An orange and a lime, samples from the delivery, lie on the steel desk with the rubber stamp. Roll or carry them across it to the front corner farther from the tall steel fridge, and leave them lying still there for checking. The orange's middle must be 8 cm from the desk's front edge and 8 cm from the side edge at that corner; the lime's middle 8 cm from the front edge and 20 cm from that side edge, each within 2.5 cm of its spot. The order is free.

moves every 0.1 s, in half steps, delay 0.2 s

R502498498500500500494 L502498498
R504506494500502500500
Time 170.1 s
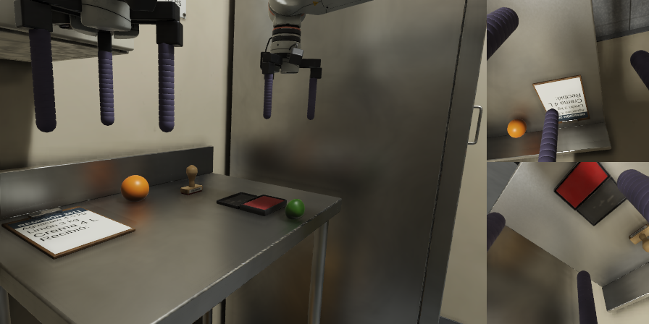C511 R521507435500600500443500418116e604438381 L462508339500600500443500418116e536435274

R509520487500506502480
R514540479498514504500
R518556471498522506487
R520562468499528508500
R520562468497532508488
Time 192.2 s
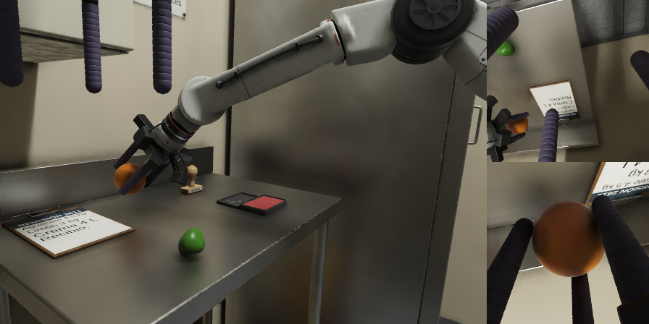C511 R439544409432570521509536407065e572461376 L465498325500600500443500418116e542430263

R538498393500474498500
R538498391498474500500
R538498391498474500500
R538498389498472500500
R538498389500474500500
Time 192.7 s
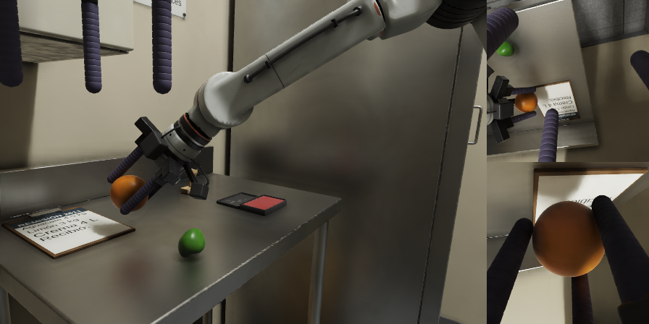C511 R448544382429570506528536411065e580450372 L465498325500600500443500418116e542430263

R538500393500478500500
R536510395498480498500
R535522403498484498500
R527536430
R517544457
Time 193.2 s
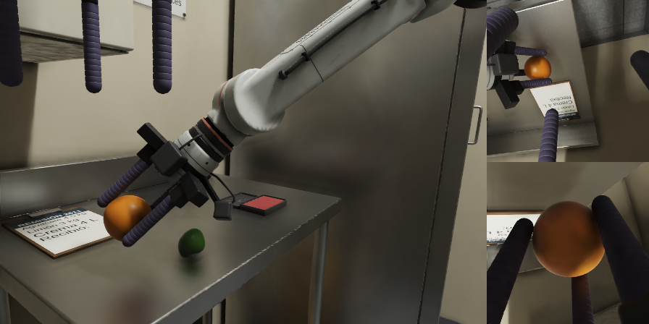C511 R458546353430571491546535419065e584445366 L465498325500600500443500418116e542430263

R509540481
R506532496500500500516
R504514502
hold
R502500500
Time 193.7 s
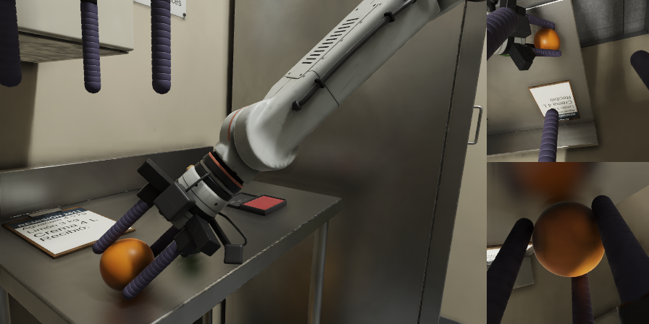C511 R461556345430571490547535419065e580447360 L464498325500600500443500418116e542430263

hold
hold
hold
R510490501
R520480503
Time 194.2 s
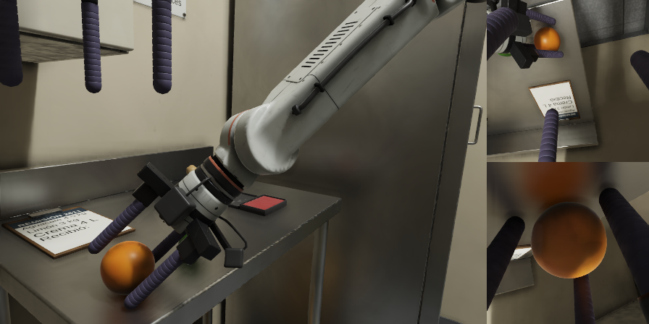C511 R461557345430571490548535419081e580447360 L465498325500600500443500418116e542430263

R533466506
R545458507
R559446506
R571444505
R577454504
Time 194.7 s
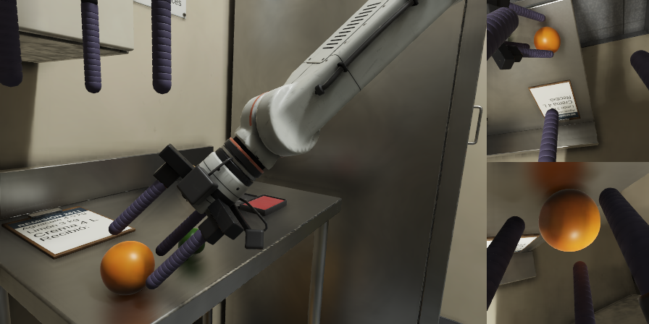C511 R471547346430571490547535419081e591439361 L465498325500600500443500418116e542430263

R574468503
R560480500500498500500
R540490499
R520498499
R508500499
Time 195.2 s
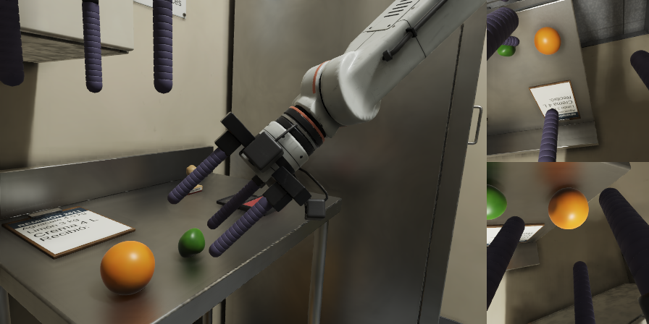C511 R488539347430570490548536420081e607431362 L465498325500600500443500418116e542430264

hold
hold
hold
hold
hold
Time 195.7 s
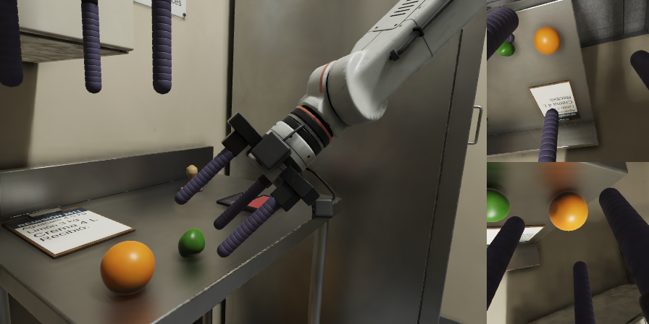C511 R488540347430571490548536420081e608431362 L465498325500600500443500418116e542430264

hold
hold
hold
hold
hold
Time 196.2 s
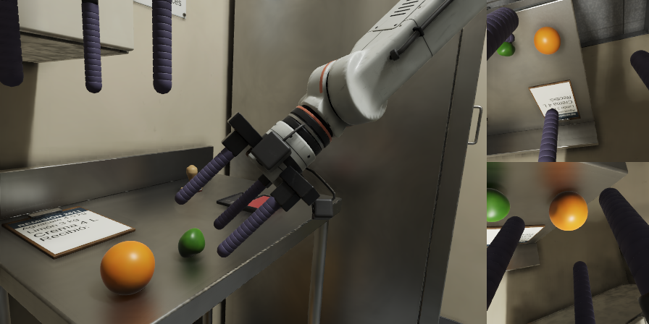C511 R488540347430571490548536420081e608431362 L465498325500600500443500418116e542430264

done
